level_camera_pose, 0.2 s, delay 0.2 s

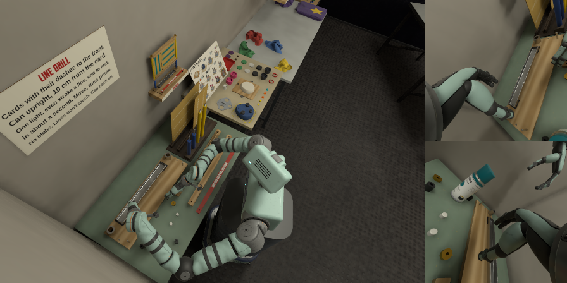R -95 1304 473, -31 95 0, -76 -25 -60, 66, tips 13 0 104, 17 79 105, 3 78 106. L -243 1142 323, 0 100 0, 56 0 -83, 66, tips 13 0 105, 18 -78 106, 3 -79 106. Base. Camera 1481, 8 84 54, 100 -10 0
R476826368469595500424475440066t500500500i500500500m500500500 L439786331500600500556500417066t500500500i500500500m500500500 B500500500

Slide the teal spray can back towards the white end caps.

R476826369469595500424475440066t500499500m500501500 B498501509
